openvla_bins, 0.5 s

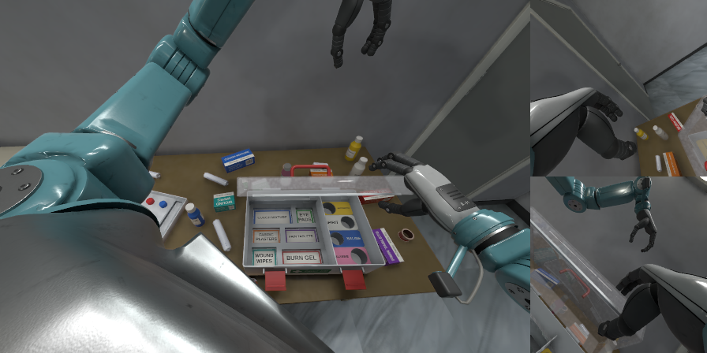R 243 20 371, -17 1 99, -21 -98 -3, 66, tips 15 6 125, 21 87 125, 4 87 125. L 171 -236 338, 19 57 80, -91 41 -7, 52, tips 15 -13 124, 21 -81 126, 4 -81 126. Base. Camera 594, 0 -64 -77

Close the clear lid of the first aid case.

130 206 143 152 123 132 175 128 128 128 128 128 128 128 128 128 128 128 128 128 128 128 140 128 128 128 128 128 128 128 128 128 128 128 128
